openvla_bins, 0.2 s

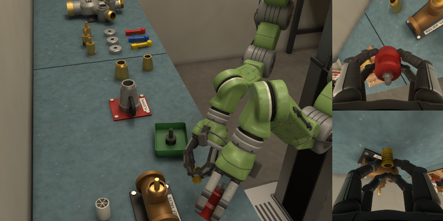R 81 168 1059, -36 93 11, 80 37 -48, 22, tips 19 -19 146, 18 19 146, -18 6 146, -18 -5 146. L 92 202 802, -42 87 25, 31 -13 94, 39, tips 19 27 146, 18 -27 146, -18 -27 146, -18 27 146. Base. Camera 869, 1 -80 -61

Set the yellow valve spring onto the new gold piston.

120 109 105 128 129 129 14 128 128 128 128 128 128 128 128 128 128 128 128 128 128 128 128 128 128 48 128 128 128 128 128 128 128 128 128 128 128 128 128 128 128
